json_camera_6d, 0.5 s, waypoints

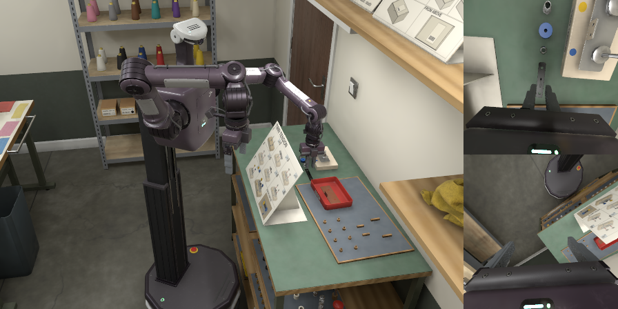R 14 16 1330, 1 84 55, 36 -51 78, 110. L 381 53 2071, 1 84 55, 99 -7 10, 18. Base. Camera 1238, -1 -84 -55
{"right": {"position": [0.014, 0.016, 1.330], "rotation": [-0.931, -0.194, 0.309, 0.365, -0.513, 0.777], "gripper": 0.110}, "left": {"position": [0.381, 0.053, 2.071], "rotation": [-0.122, -0.541, 0.832, 0.992, -0.074, 0.097], "gripper": 0.018}, "base": [0.000, 0.000, 0.000]}

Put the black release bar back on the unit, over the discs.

{"right": {"position": [0.013, 0.016, 1.330], "rotation": [-0.931, -0.193, 0.309, 0.365, -0.513, 0.777], "gripper": 0.110}, "left": {"position": [0.382, 0.085, 2.093], "rotation": [-0.123, -0.541, 0.832, 0.992, -0.075, 0.098], "gripper": 0.018}, "base": [0.000, 0.000, 0.000]}
